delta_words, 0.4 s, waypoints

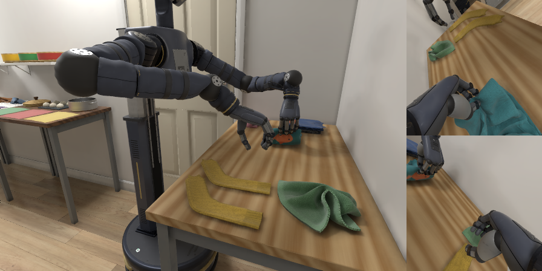R 155 249 637, 17 98 -1, 98 -17 -3, 30, tips 15 24 124, 21 69 125, 4 69 125, -13 70 122, -28 71 109. L 342 302 926, 10 97 24, 36 -26 90, 0, tips 18 -44 122, 26 -59 126, 4 -54 125, -13 -50 121, -27 -51 109. Base. Camera 1172, -1 32 95, 100 2 0

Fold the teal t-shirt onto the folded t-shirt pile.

R right 0 open 1t500501500i500500500m500500500r500500500l500500500 L left 4 down 18 near 11 tipaway 3 tipright 1t500475487i494521491m501508496r500499500l500500500 B500500500
